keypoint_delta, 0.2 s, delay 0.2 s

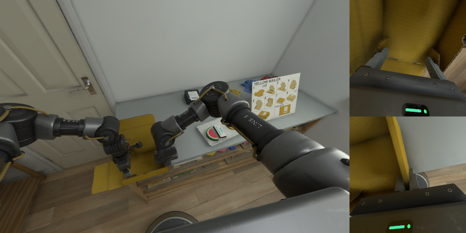R -49 662 298, -6 98 20, 96 0 30, 9. L -239 650 267, 0 100 0, 31 0 -95, 98. Base. Head -11 46. Camera 1513, 0 72 69, 100 0 0

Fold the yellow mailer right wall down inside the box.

R500500500504500502495500499 L486468493484500549515500453 B500500500
